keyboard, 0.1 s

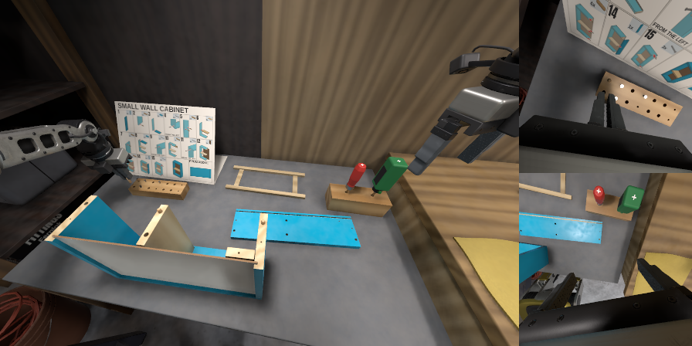R 330 200 237, 0 100 0, 97 0 26, 109. L -484 446 445, -1 98 19, 100 0 8, 6. Base. Head 0 44. Camera 540, 0 70 72, 100 0 0

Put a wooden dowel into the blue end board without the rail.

L> d5 r22 s9 q3 x6
